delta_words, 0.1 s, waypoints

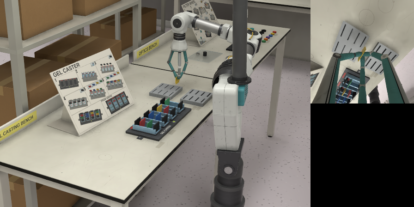R 130 956 2475, 0 100 0, 89 0 -45, 0, tips 0 -6 198, 3 4 199, -4 4 199. Base. Camera 1953, 1 41 91, 100 -1 0

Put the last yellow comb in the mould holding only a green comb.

R left 7 up 3 near 63 tipaway 0 open 43t500526488i468479480m531480482 B500500500
